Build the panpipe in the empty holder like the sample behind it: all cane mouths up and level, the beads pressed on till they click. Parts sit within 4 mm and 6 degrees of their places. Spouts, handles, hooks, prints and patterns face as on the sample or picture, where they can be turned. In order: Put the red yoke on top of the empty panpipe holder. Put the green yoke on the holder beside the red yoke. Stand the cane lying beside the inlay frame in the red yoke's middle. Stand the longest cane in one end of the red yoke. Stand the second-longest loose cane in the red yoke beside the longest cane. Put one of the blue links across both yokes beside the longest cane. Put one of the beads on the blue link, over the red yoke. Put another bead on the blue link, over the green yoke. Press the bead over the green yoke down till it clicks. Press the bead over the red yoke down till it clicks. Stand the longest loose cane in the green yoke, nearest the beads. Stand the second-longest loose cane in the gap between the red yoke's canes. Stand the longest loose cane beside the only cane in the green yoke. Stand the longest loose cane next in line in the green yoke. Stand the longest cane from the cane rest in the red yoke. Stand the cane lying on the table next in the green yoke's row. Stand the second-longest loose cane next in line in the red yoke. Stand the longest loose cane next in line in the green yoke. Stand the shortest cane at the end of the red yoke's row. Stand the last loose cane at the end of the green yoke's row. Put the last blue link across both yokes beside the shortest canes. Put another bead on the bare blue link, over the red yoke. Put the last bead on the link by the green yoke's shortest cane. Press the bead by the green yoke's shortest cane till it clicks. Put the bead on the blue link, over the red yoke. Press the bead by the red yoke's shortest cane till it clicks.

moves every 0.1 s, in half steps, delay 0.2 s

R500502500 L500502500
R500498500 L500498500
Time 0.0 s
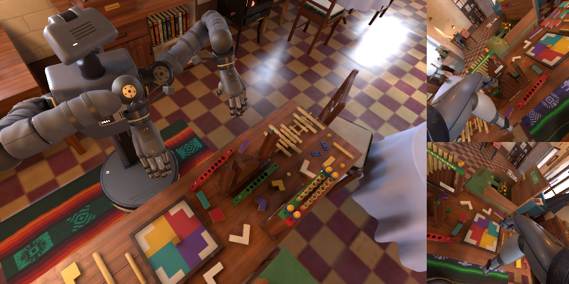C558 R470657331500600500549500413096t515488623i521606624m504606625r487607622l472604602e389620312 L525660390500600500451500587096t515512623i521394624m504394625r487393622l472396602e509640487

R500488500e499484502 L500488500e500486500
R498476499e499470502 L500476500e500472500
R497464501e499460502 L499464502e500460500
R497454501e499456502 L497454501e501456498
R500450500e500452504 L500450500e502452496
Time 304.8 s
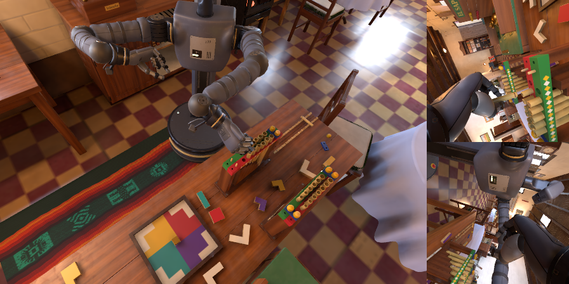C558 R464654421581544462543498590014t515527624i515567625m506543574r490540566l479539560e373659471 L543664348588545515484498599001t515465624i516441625m507455563r490457556l478458551e549644422

Lt501497499i500503499m500501501r500500501l501501501
Lm500501503l501501502
Lt500496499r500501502
hold
hold
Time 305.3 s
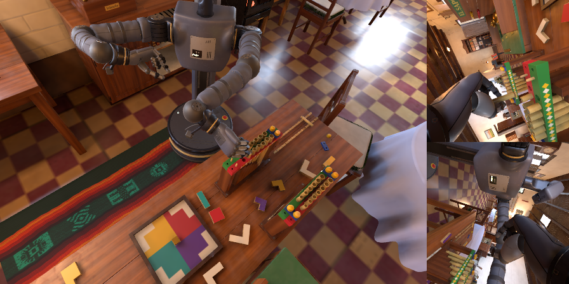C558 R464654421581544462543498590014t515527624i515567625m506543574r490540566l479539560e373659471 L542665346589542515484500599002t516465624i516441625m507455564r490457557l478459552e544646422

L497502492
hold
hold
Li500504499m500500501r500500501l500501501
L497504492
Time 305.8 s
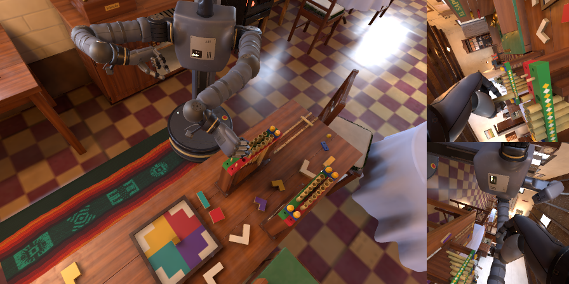C558 R464654421581544462543498590014t515527624i515567625m506543574r490540566l479539560e373659471 L542665346589543515484500599002t516465624i516441625m507456565r490458559l479459553e544646422

L497506492
L496510494
L498518495498500499500
L498528495497498501500
L500536496497498501500
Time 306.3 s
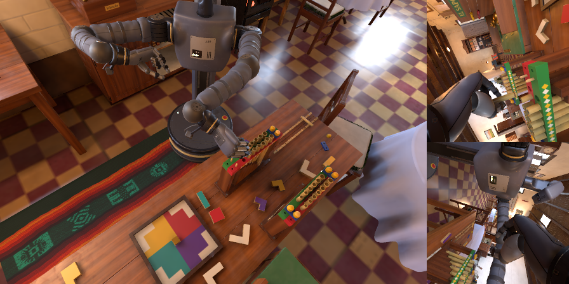C558 R464654421581544462543498590014t515527624i515567625m506543574r490540566l479539560e373659471 L541666346589543515484500599002t516465624i516441625m507456566r490458559l478460554e544646422

L498534495497500501500
L498528495
L498520495
L498512495
hold
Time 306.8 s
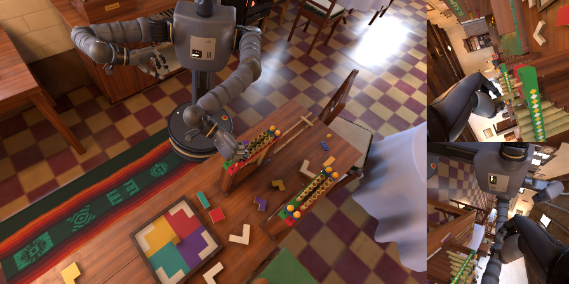C558 R464654421581544462543498590014t515527624i515567625m506543574r490540566l479539560e373659471 L541673346589543514483503599002t516465624i516441625m507456566r490458559l478460554e546649421

L497504492500500500500
hold
L498504495
Le518476504
hold
hold
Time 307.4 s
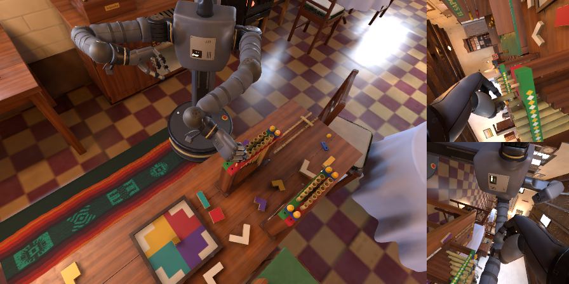C558 R464654421581544462543498590014t515527624i515567625m506543574r490540566l479539560e373659471 L541674346589543514483503599002t516465624i516441625m507456566r490458559l478460554e547650421

hold
L499504493
L499508493
L499514493
L499516493
L499516493
L498514495
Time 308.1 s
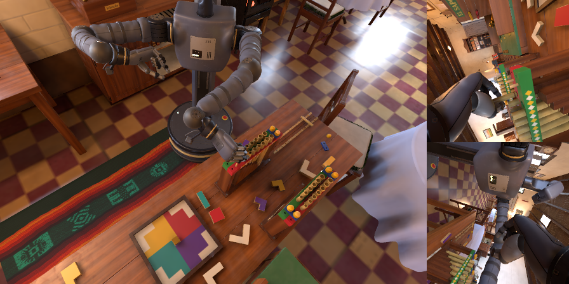C558 R464654421581544462543498590014t515527624i515567625m506543574r490540566l479539560e373659471 L541675346589543514483503599002t516465624i516441625m507456566r490458559l478460554e546650421

L496510494
hold
hold
L499504493i501505498
hold
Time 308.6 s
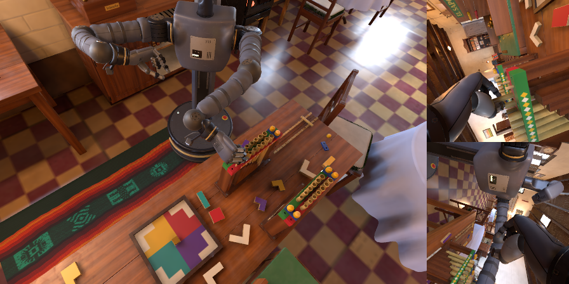C558 R464654421581544462543498590014t515527624i515567625m506543574r490540566l479539560e373659471 L541677346589543514483503599002t516465624i516441625m507456566r490458559l478460554e546651421

hold
L498512495499500502500
L500524496
L500532496499500502500
L501534494t500497499i500503499
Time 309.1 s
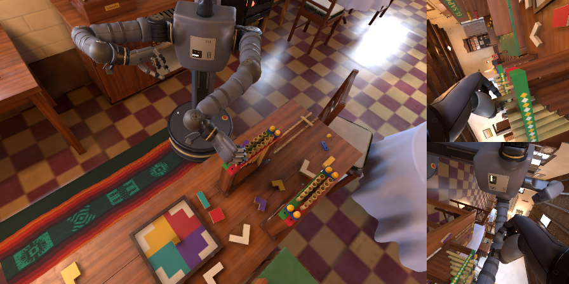C558 R464654421581544462543498590014t515527624i515567625m506543574r490540566l479539560e373659471 L541678346589544514483503599002t516466624i516441625m507456566r490458559l478460554e547651420

L499526493499500502500t500499500i500501500
L499516493t500501500i500499500
Lt500502500i500498500
hold
L498504495
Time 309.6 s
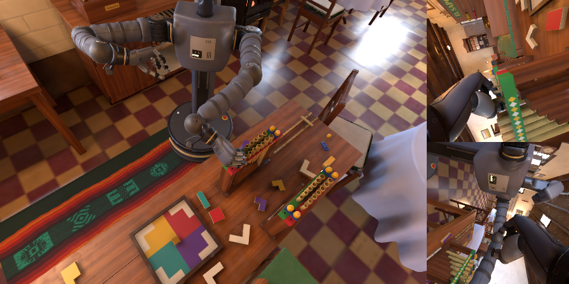C558 R464654421581544462543498590014t515527624i515567625m506543574r490540566l479539560e373659471 L542684346588545513483504599003t515466624i516440625m507456566r490458559l478460554e548654420

hold
hold
hold
hold
hold
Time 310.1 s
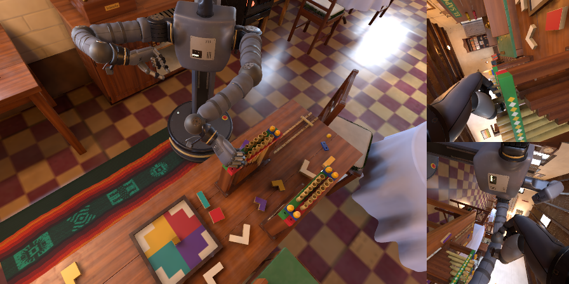C558 R464654421581544462543498590014t515527624i515567625m506543574r490540566l479539560e373659471 L542684346588545513483504599005t515468624i516439625m507456566r490458559l478460554e548654420

L498496495
L498486495
L500472496t500501500m500500502r500500502l500500501
L505460498501500503500t500505500i500495500m500502504r500502503l500500503
L517454510503504508500t500506500i499494500m500501505r500501505
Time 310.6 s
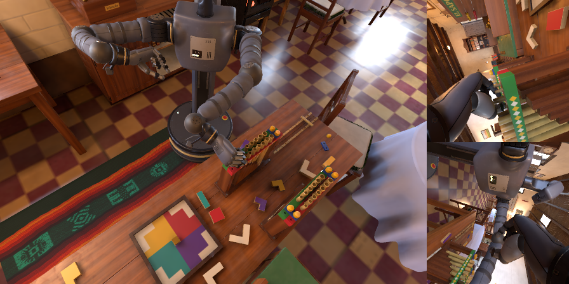C558 R464654421581544462543498590014t515527624i515567625m506543574r490540566l479539560e373659471 L542683346588545513483504599005t515468624i516439625m507456566r490458559l478460554e548653420

L535454525507508514500m499500505r500501503l500500502
L558462542510512522500m500500502r500500502l500500502e632434524
L573472556512514527500i500499500m500500502r500500502
L581484564512516530500l501500501
L584492566513518533500l501500501
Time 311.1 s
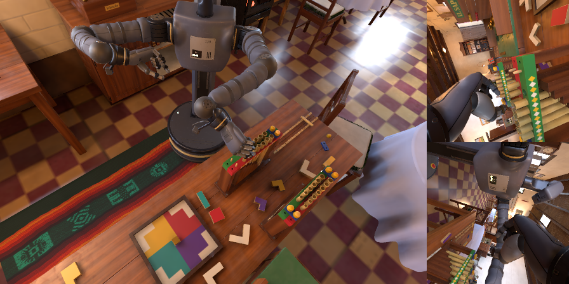C558 R464654421581544462543498590014t515527624i515567625m506543574r490540566l479539560e373659471 L549671352584553510489499599014t515474624i515433625m506457573r490460564l478460557e564643422

L584496566513518533500
L586498566513518533500l500501501e640504583
L586502566513518533500e628514590
L584506566513516533500e616526596
L583520563513516533500e605538602
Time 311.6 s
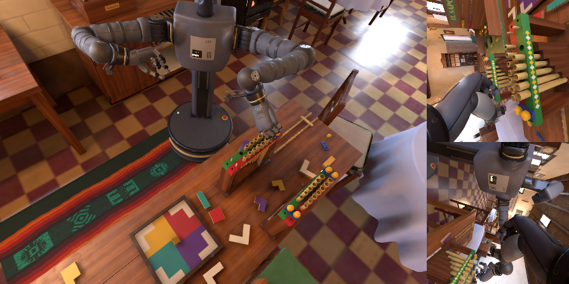C558 R464654421581544462543498590014t515527624i515567625m506543574r490540566l479539560e373659471 L570669370567574504508487599014t515474624i515432625m507457574r490460566l479460559e603641436

L580534559513516533500e594546606
L579548559512516530500e582552609
L577558558512516530500
L575564557512516530500
L575564557512516527500
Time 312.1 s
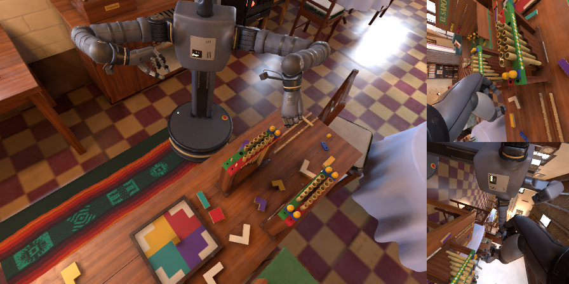C558 R464654421581544462543498590014t515527624i515567625m506543574r490540566l479539560e373659471 L592675387544590505528481594014t515474624i515432625m507457574r490460566l478461560e628652460

L576566555512516527500
L576566555511516529500
L576566555511516529500
L576566555512516527500
L576566555512516527500
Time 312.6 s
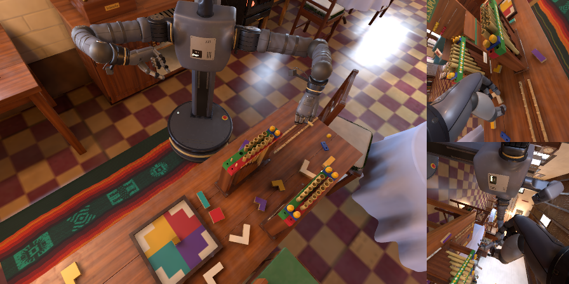C558 R464654421581544462543498590014t515527624i515567625m506543574r490540566l479539560e373659471 L611692403520597510547482587014t515474624i515432625m507457574r490460566l478461560e639664486

L576566555512516527500
L576568555512516527500
L576568555511516529500
L576568555511516529500e497510521
L574566554512516527500e499508502
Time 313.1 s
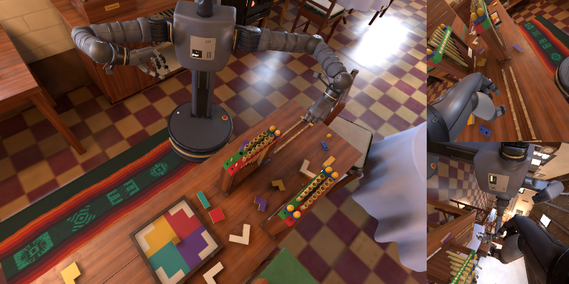C558 R464654421581544462543498590014t515527624i515567625m506543574r490540566l479539560e373659471 L631709419497598519563487577014t515474624i515432625m507457574r490460566l478461560e640669501

L568562549511516525500
L561558544510514522500
L545542532508510517500
L528528520504508511500
L515514507
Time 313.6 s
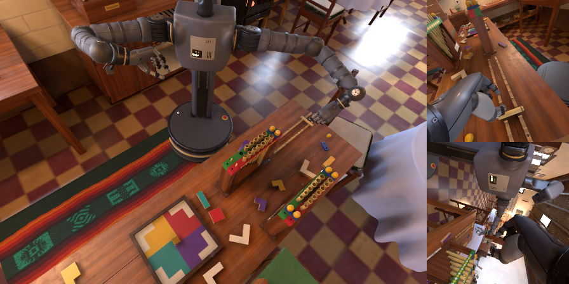C558 R464654421581544462543498590014t515527624i515567625m506543574r490540566l479539560e373659471 L649725433476593530574498567014t515474624i515432625m507457574r490460566l478461560e640669495

L506506501
hold
hold
hold
hold
hold
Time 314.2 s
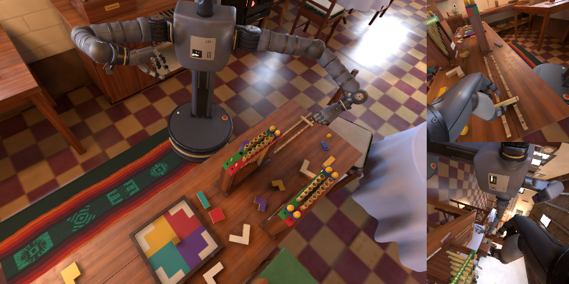C558 R464654421581544462543498590014t515527624i515567625m506543574r490540566l479539560e373659471 L652728436473591532577500564014t515474624i515432625m507457574r490460566l478461560e640668491

L501504498
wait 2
L506510492502500501500
L509516485
L513528477
L514540475t500497500i500502500
L511546481t500496500i500503500
L508544488
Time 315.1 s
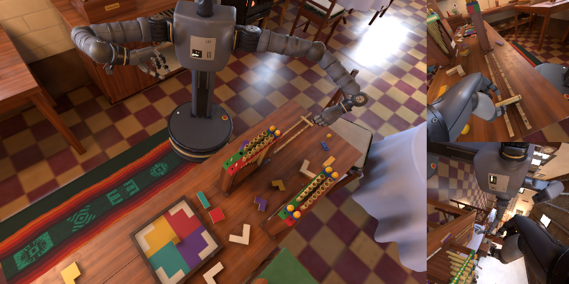C558 R464654421581544462543498590014t515527624i515567625m506543574r490540566l479539560e373659471 L654731434473591532577500564014t515474624i515432625m507457574r490460566l478461560e639668485

L504532495t500497500i500503500
L504520497t500497500i500503500
L502510496i500503500
Lt500497500i500504500
hold
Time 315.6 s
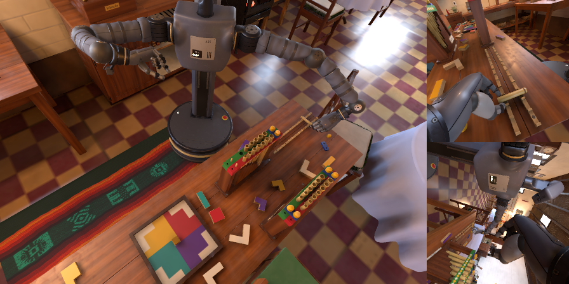C558 R464654421581544462543498590014t515527624i515567625m506543574r490540566l479539560e373659471 L655740432473591532577500564007t515469624i515436625m507457574r490460566l478461560e637671477

Lt499496500i500504500
Lt500496500i501504500
L503504499t500501500i500501500
Lt501496499i501504499r500500499l501500499
Lt501492497i501508497m500500497r500500497l501500497
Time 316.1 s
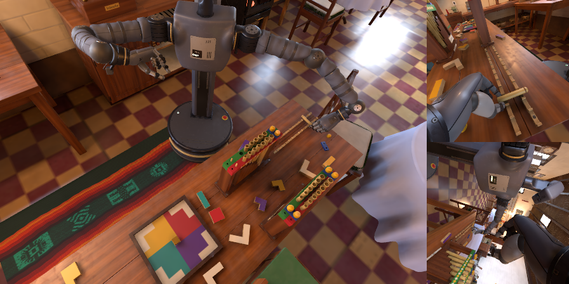C558 R464654421581544462543498590014t515527624i515567625m506543574r490540566l479539560e373659471 L655740432473591533577500564003t515467624i516440626m507457574r490460566l478461560e637671477

L504500497t501496499i501504499
L504492497t501495499i501505499m500500497r500500497l500500497
L500480496m500500497r500500497
L494464493499500497500m500500497l500499498
L484452486498498495500m500500497r500499498
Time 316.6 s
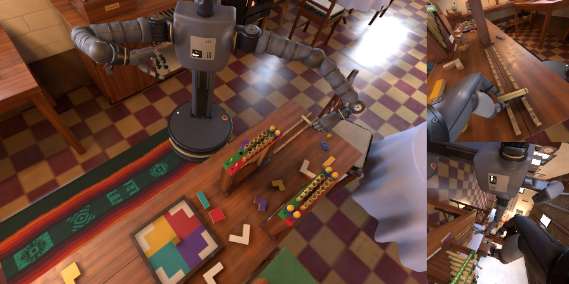C558 R464654421581544462543498590014t515527624i515567625m506543574r490540566l479539560e373659471 L655739432473591532577500564002t515466624i516441626m507457571r490460563l479461556e637671477

L469442477493496490500
L452436466490494484500
L436432457488492479500
L428430451486492478500
L425432448484492477500
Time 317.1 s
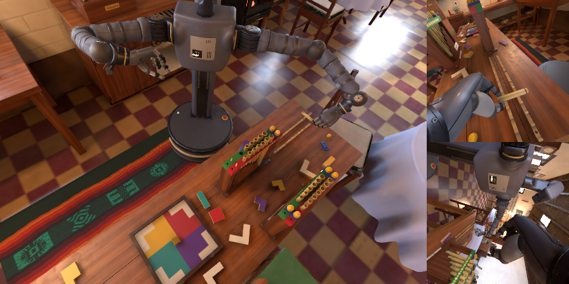C558 R465654421581544462543498590014t515527624i515567625m506543574r490540566l479539560e373659471 L648726427479594528575497566002t515466624i516441626m507456567r490459560l479460554e640668491

L424434449485492475500
L424434449485492475500
L424432449484490477500
L424432449484490477500
L424434449485492475500
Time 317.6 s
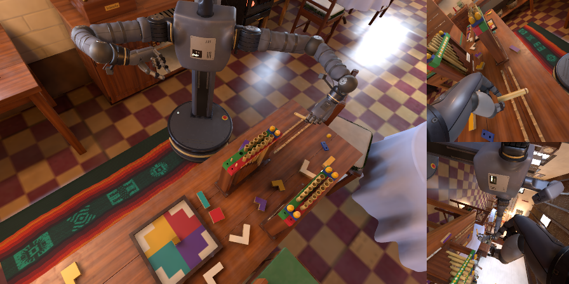C558 R464654421581544462543498590014t515527624i515567625m506543574r490540566l479539560e373659471 L630707414499599513568491572002t515466624i516441626m507456567r490459560l479460554e640668498

L424434449485492475500
L424434449486492478500
L424436449486492478500
L424436449485492475500
L424434449485490475500
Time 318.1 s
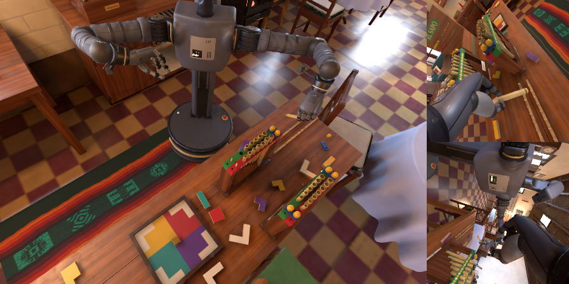C558 R464654421581544462543498590014t515527624i515567625m506543574r490540566l479539560e373659471 L610688401521598499560488579002t515466624i516441626m507456567r490459560l479460554e639664487

L424434449485490475500e474456433
L422436448485492475500
L421440448483492475500
L422446446483492475500
L419458442484492473500
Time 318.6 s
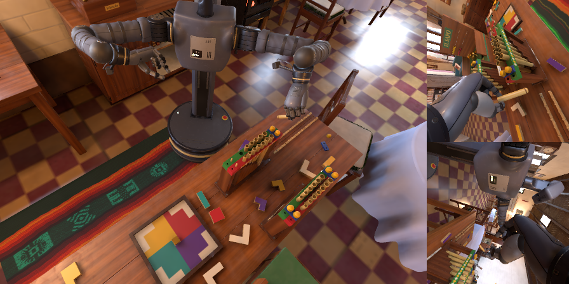C558 R464654421581544462543498590014t515527624i515567625m506543574r490540566l479539560e373659471 L591670388542590489550487586002t515466624i516441626m507456567r490459560l479460554e631653465

L411474439482490472500
L406488436480490471500t501495499r500499499e419452432
L405496434481490469500
L405502434479490468500t502494498i501507497m500499499l500499499
L405512434479490468500t502492498i501508497m500499498r499499498l500499498
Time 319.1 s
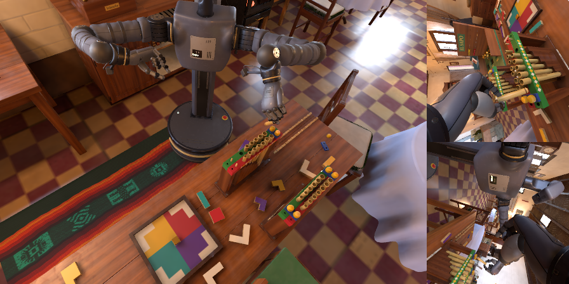C558 R464654421581544462543498590014t515527624i515567625m506543574r490540566l479539560e373659471 L569659373564574480539491591002t515466624i516441626m507456567r490459560l479460554e612642443

L412520437481490469500t502491497i501508497m500499497
L421528443484492473500t501490497i501509497r500499498l500499498e401490461
L435530454488494479500t501489497i502510497m500500498r500499498
L457524469491496487500
L478518481494498493500t499495498
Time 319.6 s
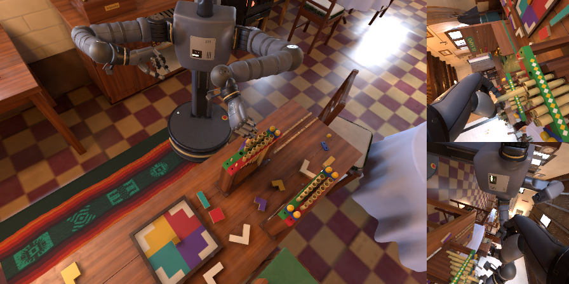C558 R464654421581544462543498590014t515527624i515567625m506543574r490540566l479539560e373659471 L545660357584549476529497596002t516466624i516442625m507455564r490458558l478459552e582638427

L493508490497500496500t499495498i500505498
Lt499501502i499498502m499501511r500503510l501503508
Lt499501502
Lt499499501i500500501
Lt499497500i500503500
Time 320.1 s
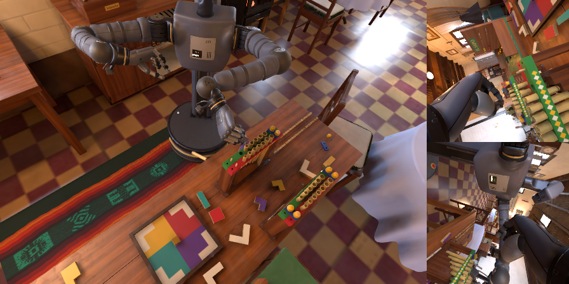C558 R464654421581544462543498590014t515527624i515567625m506543574r490540566l479539560e373659471 L540663354587542476526500596000t516460623i517447624m507456566r490458559l478459553e573639424

Lt500496499i500504499m501500500r500500499
Lt501491497i501509497m500500497r500500497l500499498
L499504497t501493498i501507498l501500497
Lt500496499i500504499m500500497r500500497l501500497
L500502496498496504500m500500497r500500497l500500498
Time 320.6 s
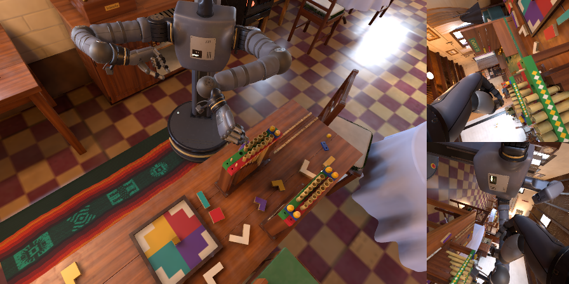C558 R464654421581544462543498590014t515527624i515567625m506543574r490540566l479539560e373659471 L540663354587542476527500596000t515459624i516447625m506456573r490460565l479461559e573639424

L500502496497492507500i501504499
L500500496496488514500t500502500i500498500m500501500r500499500
L501500494495482520500t500511500i499489500m500500503r500500502l500500502
L501500494493478525500t500516500i498484500m500500505l500500504
L501500494490476526500m500500502r500500502
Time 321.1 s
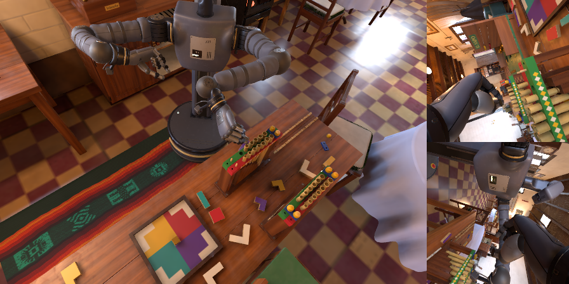C558 R464654421581544462543498590014t515527624i515567625m506543574r490540566l479539560e373659471 L540663354586546479521504598000t515459624i517447626m506457569r490460561l478461556e572640424

L501498494489474528500m500500502r500500502
L501498494489474528500r500500502
L501498494490474526500r500500502
L503500495492476527500
L503500495492476527500
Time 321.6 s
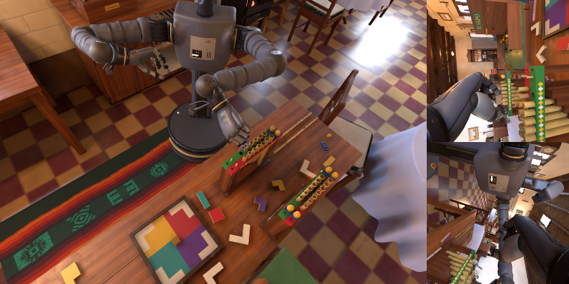C558 R464654421581544462543498590014t515527624i515567625m506543574r490540566l479539560e373659471 L540663354575566493497514599016t515475624i515431626m506457574r490460565l478461559e569642423

L503498495490474526500
L503498495490474526500
L503500495490476526500e509488504
L503500495492476527500
L504498495491474529500
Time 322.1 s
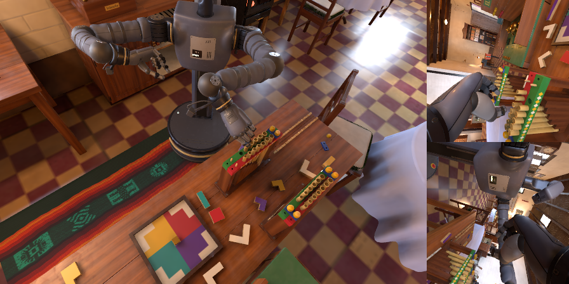C558 R464654421581544462543498590014t515527624i515567625m506543574r490540566l479539560e373659471 L540662354557582502470518594016t515475624i515431626m506457574r490460566l478461560e566643422

L504500495491474529500
L505500494490476526500e519486507
L503500495490476526500e522476510
L502500496490474526500e524466515
L504500497492474527500e526468516
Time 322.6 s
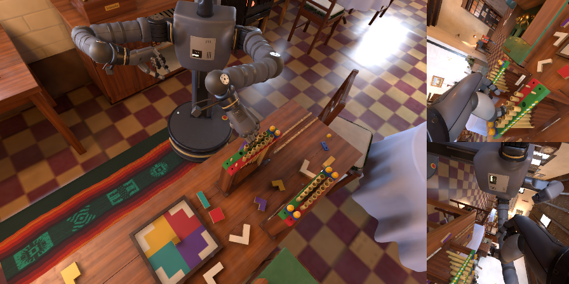C558 R464654421581544462543498590014t515527624i515567625m506543574r490540566l479539560e373659471 L540662353533594505445515582016t515475624i515431626m506457574r490460566l478461560e567643422

L504500495492476527500
L503502495491478524500e530480512
L503502495492480523500
L502502496495486515500e527482513
L501502498498492510500
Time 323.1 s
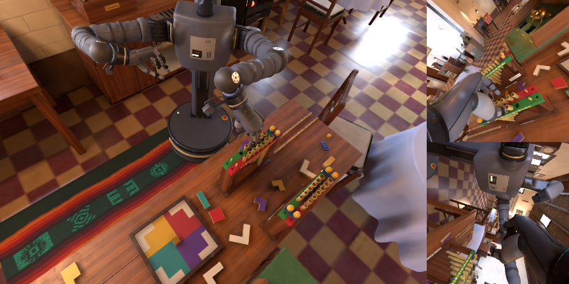C558 R464654421581544462543498590014t515527624i515567625m506543574r490540566l479539560e373659471 L540662353509600501426506567016t515475624i515431626m506457574r490460566l478461560e570638424

hold
L500502496501498503500
hold
hold
L498504495
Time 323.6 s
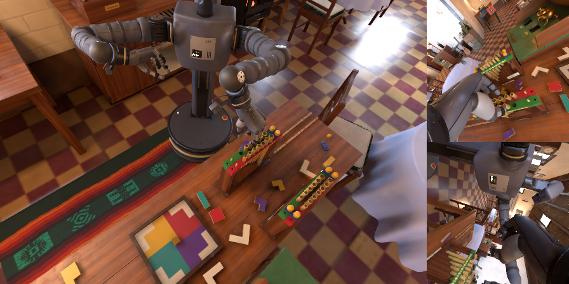C558 R464654421581544462543498590014t515527624i515567625m506543574r490540566l479539560e373659471 L540662354500600499421501561016t515475624i515431626m506457574r490460566l478461560e571637425

hold
L497504492
hold
L496502494
hold
hold
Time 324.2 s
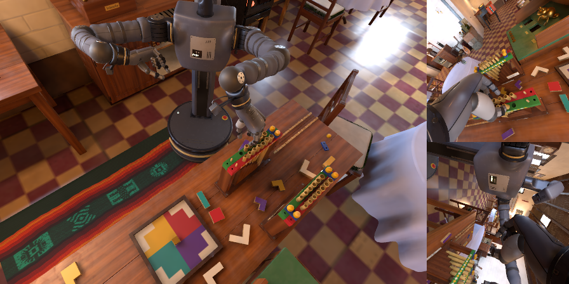C558 R464654421581544462543498590014t515527624i515567625m506543574r490540566l479539560e373659471 L540662353500600499420500560016t515475624i515431626m506457574r490460566l478461560e571637425

L500502496
L504502500499496502500
L507502508501492503500e529484514
L516502518501484507500e537476520
L524502529502478510500e548472525
L529502538502472514500e555472528
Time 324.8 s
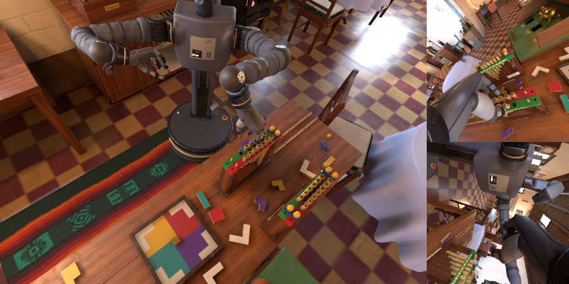C558 R464654421581544462543498590014t515527624i515567625m506543574r490540566l479539560e373659471 L541662354499600499419500558016t515475624i515431626m506457574r490460566l478461560e572636425

L533502542504470515500e560472532
L534502545503468517500e561474535
L534502545503468517500e560474537
L534504546504466515500e559476539
L534502546504466515500e558476542
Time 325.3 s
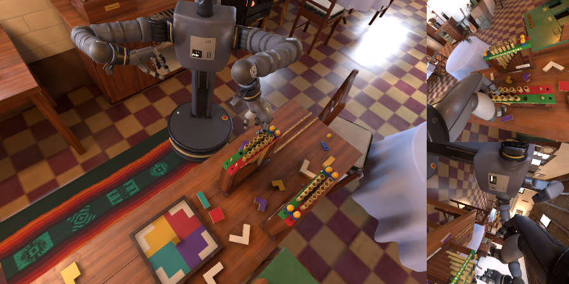C558 R464654421581544462543498590014t515527624i515567625m506543574r490540566l479539560e373659471 L548662365486599498408488536016t515475624i515431626m506457574r490460566l478461560e583631431

L534502545503468517500e559478545
L534502545503468517500e557478549
L534504546504468515500e556478550
L534504546504468515500e555480552
L532502546503468517500e555484557
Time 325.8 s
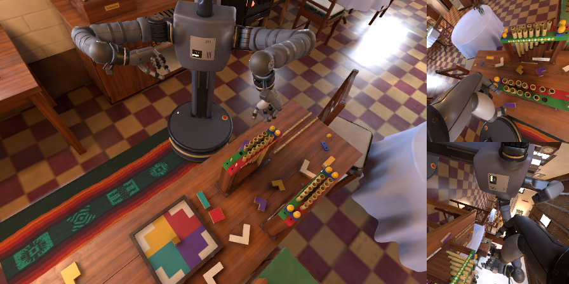C558 R464654421581544462543498590014t515527624i515567625m506543574r490540566l479539560e373659471 L557662378473596494404473507016t515475624i515431626m506457574r490460566l478461560e596627439

L532502546503468517500e553486558
L532504541504472515500e548486558
L526504534503476512500e541486554
L518502524503482508500e532490546
L511502514502488505500e522492534
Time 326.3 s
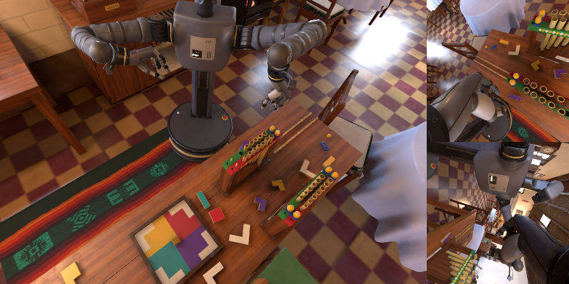C558 R464654421581544462543498590014t515527624i515567625m506543574r490540566l479539560e373659471 L565662391462591487411460479016t515475624i515431626m506457574r490460566l478461560e607624451

L505502504e515494525
hold
hold
hold
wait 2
L501500498
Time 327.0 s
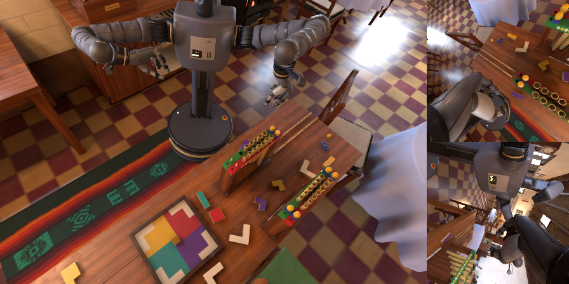C558 R464654421581544462543498590014t515527624i515567625m506543574r490540566l479539560e373659471 L568662395459590484415456470016t515475624i515431626m506457574r490460566l478461560e611622455

hold
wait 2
L486502496500502500500
L470502497500508500500
L443502500500516500500
L420504500502524501500
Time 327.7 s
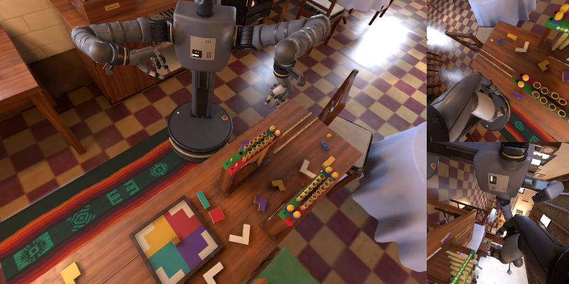C558 R464654421581544462543498590014t515527624i515567625m506543574r490540566l479539560e373659471 L567661395459590484415456471016t515475624i515431626m506457574r490460566l478461560e610622455

L402504501503528499500e460474486
L394502501500530500500e452470484
L388500503500532500500e449474483
L390502504500532500500e446478479
L398502501500530500500e446480484
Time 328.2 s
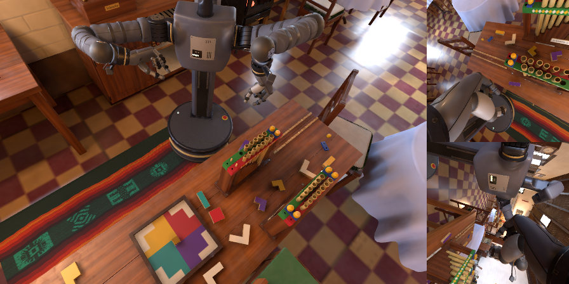C558 R464654421581544462543498590014t515527624i515567625m506543574r490540566l479539560e373659471 L546662397457590494411457489016t515475624i515431626m506457574r490460566l478461560e600618449

L410502500499526502500e450482488
L434504500501520503500
L459502498502512501500
L481502498500506500500
hold
